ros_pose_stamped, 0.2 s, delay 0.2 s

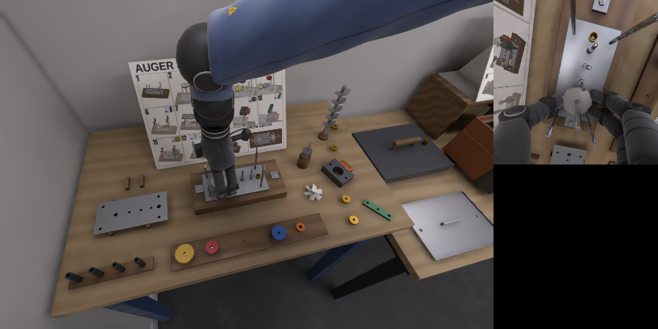R 865 -62 60, 0 1 -100, -100 3 0, 42, tips 0 -32 176, 15 33 178, -15 31 178. Base. Camera 530 34 588, 53 -28 -80, -42 -91 4
pose: {position: {x: 0.8653, y: -0.0620, z: 0.0603}, orientation: {x: -0.698, y: 0.716, z: 0.006, w: 0.005}}
gripper: {position: 0.0416}
thumb: {thumb_x: 0.0000, thumb_y: -0.0321, thumb_z: 0.1763}
index: {index_x: 0.0152, index_y: 0.0327, index_z: 0.1779}
middle: {middle_x: -0.0152, middle_y: 0.0315, middle_z: 0.1777}
base: {forward: 0.0000, left: 0.0000, turn_left: 0.000}

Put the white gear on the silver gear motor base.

pose: {position: {x: 0.8656, y: -0.0622, z: 0.0606}, orientation: {x: -0.698, y: 0.716, z: 0.005, w: 0.007}}
gripper: {position: 0.0436}
thumb: {thumb_x: 0.0000, thumb_y: -0.0338, thumb_z: 0.1763}
index: {index_x: 0.0152, index_y: 0.0345, index_z: 0.1780}
middle: {middle_x: -0.0152, middle_y: 0.0333, middle_z: 0.1779}
base: {forward: 0.0000, left: 0.0002, turn_left: 0.000}
